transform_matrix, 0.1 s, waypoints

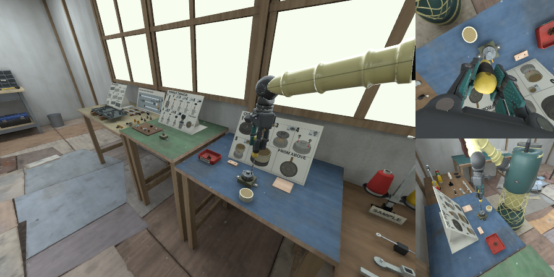R 739 -185 225, 0 1 -100, 98 21 0, 31. Base. Camera 140 4 552, 89 4 -46, 5 -100 0
matrix: -0.211 0.978 0.002 0.739 0.977 0.211 0.014 -0.185 0.013 0.004 -1.000 0.225; gripper: 0.031
base: 0.000 0.000 0.000

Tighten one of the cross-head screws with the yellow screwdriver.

matrix: 0.083 0.997 -0.002 0.739 0.997 -0.083 0.002 -0.186 0.002 -0.003 -1.000 0.219; gripper: 0.022
